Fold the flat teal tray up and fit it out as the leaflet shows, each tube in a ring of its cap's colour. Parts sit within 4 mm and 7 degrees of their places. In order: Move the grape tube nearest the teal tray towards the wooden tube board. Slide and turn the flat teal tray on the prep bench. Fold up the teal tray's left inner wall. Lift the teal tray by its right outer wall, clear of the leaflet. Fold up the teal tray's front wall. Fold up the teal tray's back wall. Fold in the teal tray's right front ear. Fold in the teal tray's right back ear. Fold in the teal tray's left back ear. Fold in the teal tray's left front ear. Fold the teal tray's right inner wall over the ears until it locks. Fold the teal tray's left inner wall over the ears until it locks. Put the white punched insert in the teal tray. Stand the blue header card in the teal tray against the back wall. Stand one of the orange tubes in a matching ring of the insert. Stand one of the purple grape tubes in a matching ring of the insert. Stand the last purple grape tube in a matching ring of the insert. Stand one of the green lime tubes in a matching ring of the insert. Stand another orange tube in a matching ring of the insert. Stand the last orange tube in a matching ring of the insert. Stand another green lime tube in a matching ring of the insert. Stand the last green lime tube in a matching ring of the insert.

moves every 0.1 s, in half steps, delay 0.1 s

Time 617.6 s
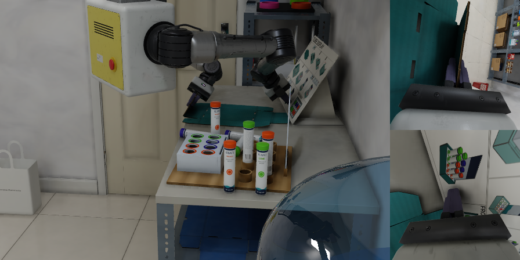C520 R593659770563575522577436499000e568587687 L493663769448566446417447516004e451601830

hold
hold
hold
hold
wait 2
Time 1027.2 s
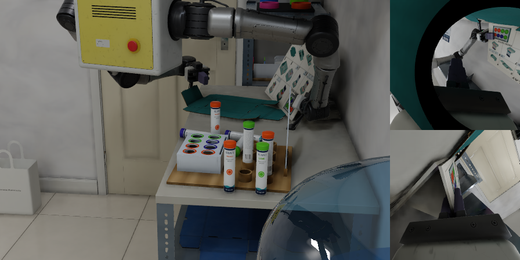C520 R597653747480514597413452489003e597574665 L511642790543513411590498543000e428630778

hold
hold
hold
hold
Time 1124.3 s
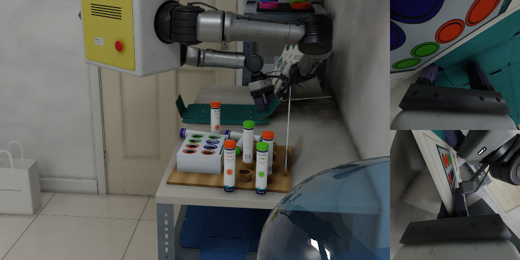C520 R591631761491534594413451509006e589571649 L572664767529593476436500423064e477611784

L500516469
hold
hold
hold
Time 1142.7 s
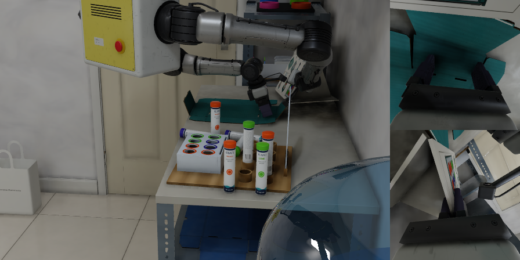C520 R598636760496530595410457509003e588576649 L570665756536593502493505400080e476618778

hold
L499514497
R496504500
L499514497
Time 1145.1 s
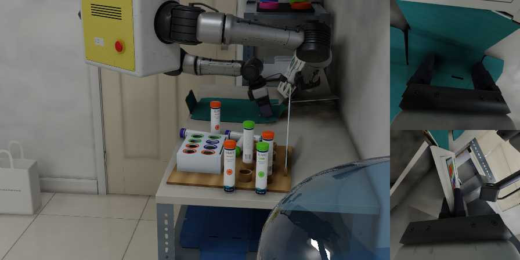C520 R598636762496530595410458510003e588577651 L570665757535593503494506400079e476618778

R491502504
R491502504
R491502504
R491504504
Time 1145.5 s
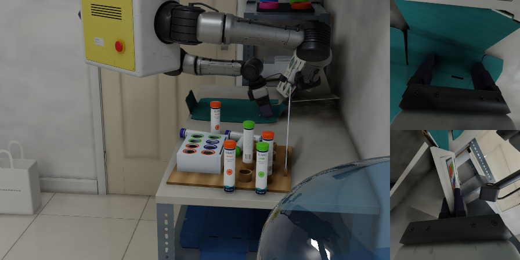C520 R598636763496530595410458509003e588577652 L571665757535593502494505400079e476618778

R491504504
R492502505
R491502506
hold
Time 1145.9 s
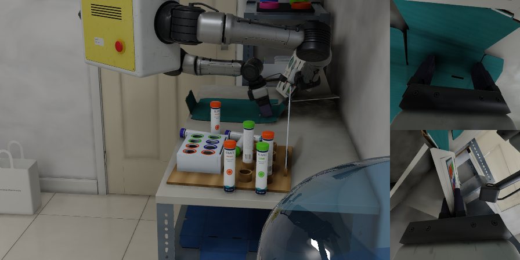C520 R598636763495529596410458509003e588577652 L570665757535593502493505400078e475618778

hold
R492504505
hold
hold
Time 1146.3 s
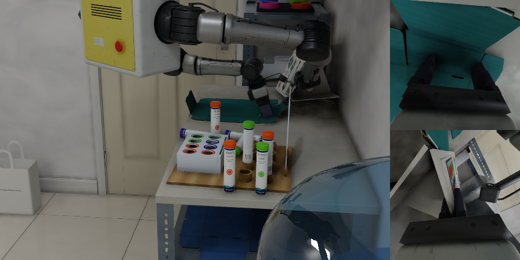C520 R598636764495529596410458508003e588577653 L570665757535594502494505400078e475618778

R492502505
hold
hold
R492504505
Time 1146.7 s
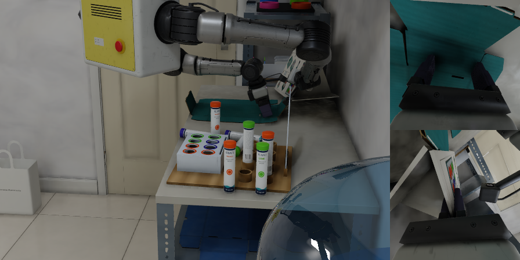C520 R598636765495528596410458507003e588577653 L570666757535594501493504400078e475618778

hold
R493504503
hold
R492504502
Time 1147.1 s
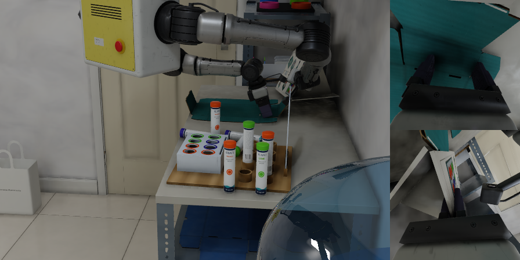C520 R598636765496529596410458509003e588577654 L570666756535594501493504400080e476619778

hold
hold
hold
hold
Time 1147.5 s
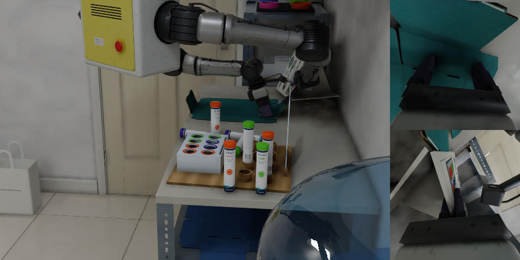C520 R598636766497529596410458510003e588578654 L570666756535594502493505400080e476619778

hold
hold
hold
hold
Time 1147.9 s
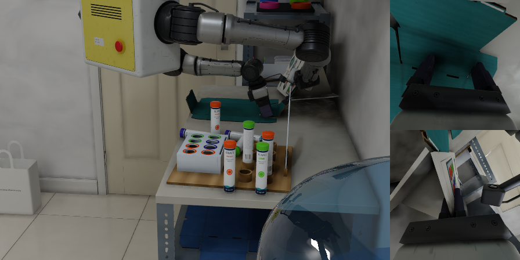C520 R598636766496530595410458510003e588578654 L570666756535594502493505400080e476619778

hold
hold
hold
hold
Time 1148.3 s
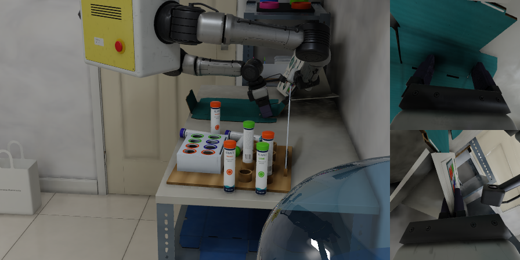C520 R598636766497530595410458510003e588578654 L570666756535594502493505400080e476619778

hold
L502510497
L502508497
L500506496
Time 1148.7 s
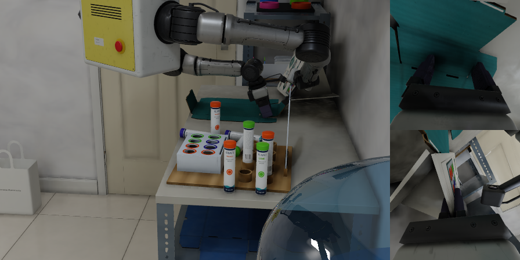C520 R598636766497530595410458510003e588578654 L570666756535594502493505400080e476619778

L500504496
L501502498
L503498499
L504486505
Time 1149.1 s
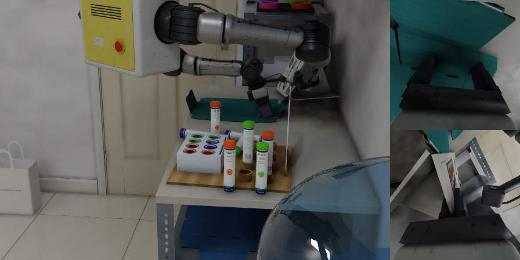C520 R597636765496530595410457509003e588578654 L570665756535594501493504400080e476618778

L506474513498504499493
R502498501 L513476529498516503500
R506498501 L518488544499526506486
R509500501 L521496550499532506500
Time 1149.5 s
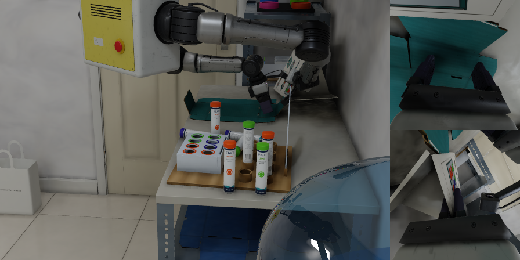C520 R597636765494529595411456508003e588577655 L572662760534594498485503401080e477614780

R507502500501502498500 L521498550499532506479
R507504500 L520500552499532509500
R508504498500502500500 L521500550499532509493
R508504498 L526500542499526506500
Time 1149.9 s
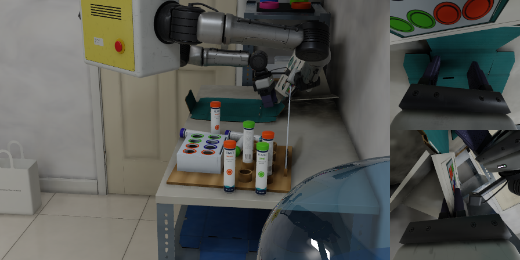C520 R598637765495528596411455508003e588577655 L576661772527596489462500408055e484606778

R510504499 L530504531500520504500
R511504497499502497500 L526512516501512503500
R511504497 L515516502e552444419
L504512498e530466448
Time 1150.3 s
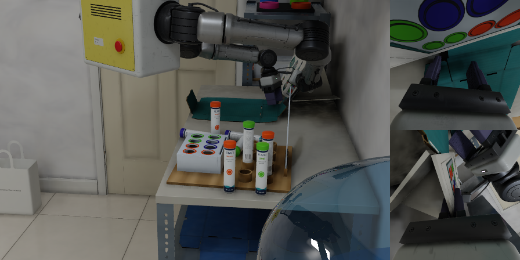C520 R600637765495528596411455509003e588577656 L582663777522596485450498413055e496595763

L501502503503500499500
R500502500498502499500
hold
hold
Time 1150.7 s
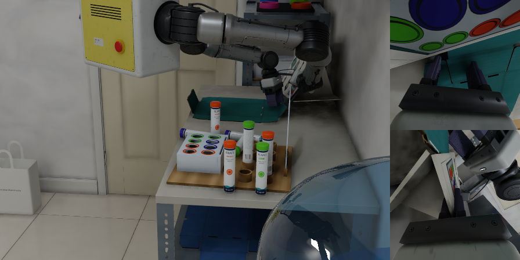C520 R600638765496528596412454510003e588578655 L582664777523596486450499413055e498593760

hold
hold
R500500500
hold
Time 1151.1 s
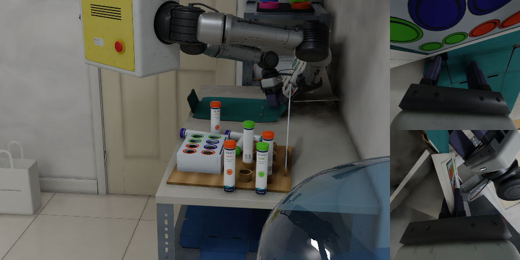C520 R600638765496528596412454510003e588578655 L582664777523596486450499413055e498593760

hold
R500500500
hold
hold
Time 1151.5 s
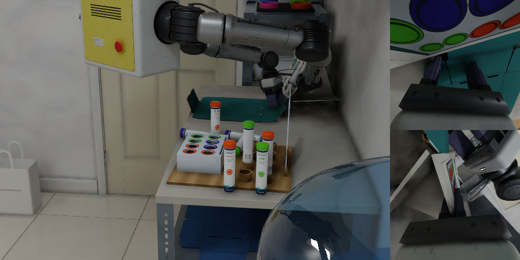C520 R600637765497528596412455510003e588578655 L582664777522596486450499413055e498593760

hold
hold
hold
hold
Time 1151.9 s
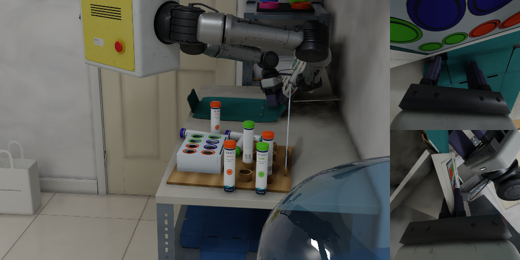C520 R600638765496528596412454510003e588578655 L582664777522596486450499413055e498593760

hold
hold
R499502497 L499502497e488514519
R500502496 L497502493e478528536
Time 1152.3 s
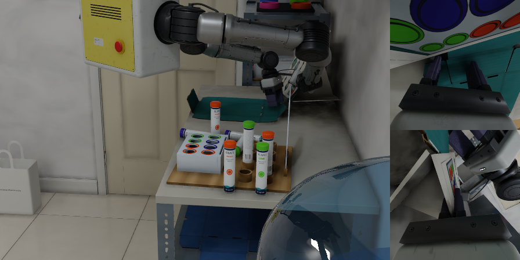C520 R600638765497528596412454510003e588578655 L582664776523596486450499413055e497594762

R499502494 L494504491e476528535
R498502492499502497500 L496504488500502500500e480518525
R497502489 L495506485e486518519
R498502487498502499500 L492506486500502500500e487520518
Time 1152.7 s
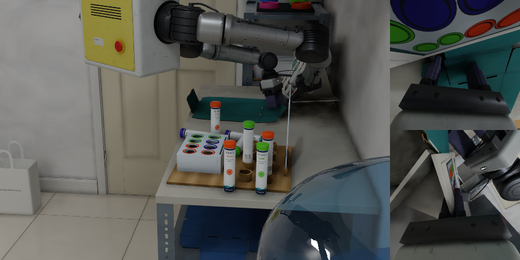C520 R600638763497528596412454511003e588579653 L581664774522597486449499414055e493599768

R500502488498502499500 L493506484500502500500e488514511
R500504488499502497500 L494506487
R498504487499502497500 L497508486500502500500
R497504489498502496500 L495508490
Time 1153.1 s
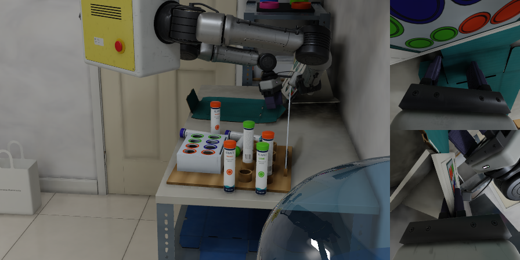C520 R600638761499527596412454512003e588580650 L580665772522597486448499415055e491601770

R496502491 L496508491
R498502492498502499500 L497510493501500498500
R500502496 L499510494
R499504494 L499510494
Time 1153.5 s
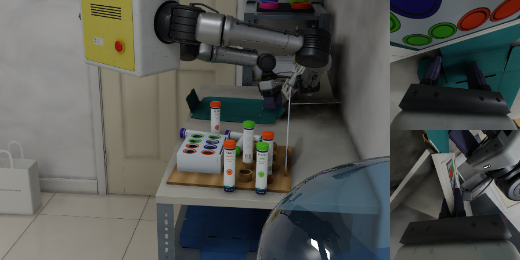C520 R600639759501528596412454514003e587581647 L579665771521597486447499415055e490602771

L499512494
L501512494
L501514494
hold
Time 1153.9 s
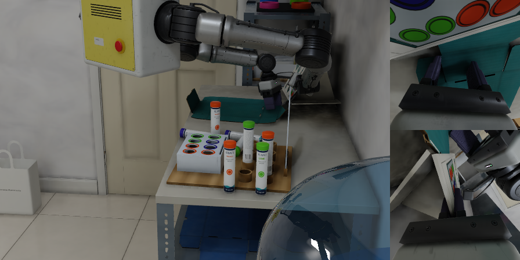C520 R600639759501528596412454514003e587581647 L579665770521597486447499415056e490603771

L501516491
hold
L501518491
L499518490
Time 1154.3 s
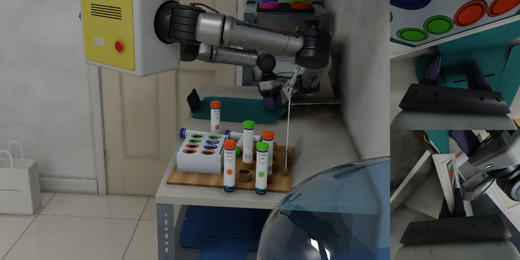C520 R600639759501528596412454515003e587581647 L579665770521597487448500415056e490603771

R494500499 L499520490
hold
L500520488
hold
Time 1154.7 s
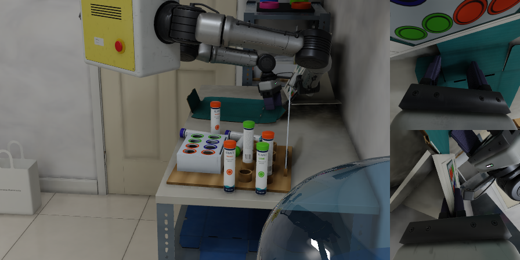C520 R600639759502528596412454515003e587581647 L579665770521597487448500415056e489603772

L500522488
L500522488
L500522488
hold
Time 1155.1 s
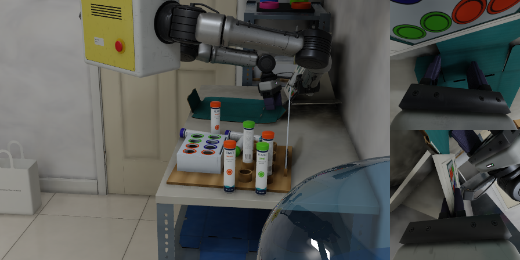C520 R600639759502528596412455515003e587581646 L579665770521597487448500415056e489603772

hold
hold
hold
hold
